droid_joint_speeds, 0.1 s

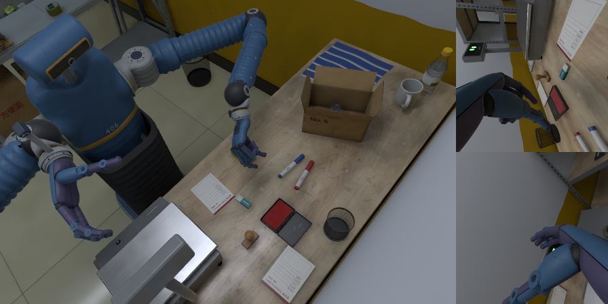R joints 122 51 -71 130 -135 94 2, 660 -151 539, 86 52 3, 49 -80 -35, 116, tips 15 -27 139, 23 111 142, 6 111 142, -11 111 137. L joints 91 74 -74 133 66 -44 -23, 657 264 144, 70 9 -71, -19 98 -7, 25, tips 16 -12 144, 15 -69 142, 6 -36 79, -9 -32 71. Torso joints 223. Camera 1039 -121 1032, -46 32 -83, 71 69 -13

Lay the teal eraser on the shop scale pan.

[0.00, 0.00, 0.00, 0.00, 0.00, 0.00, 0.00, 0.00, 0.000, 0.000, 0.000, 0.000, 0.000, 0.000, 0.000, 0.000, 0.000, 0.000, 0.000, 0.000, -0.17, -0.25, -0.13, -0.04, 0.25, 0.21, -0.72, 0.79, 0.000, 0.000, 0.000, 0.000, 0.000, 0.000, 0.000, 0.000, 0.000, 0.000, 0.000, 0.000, 0.000]
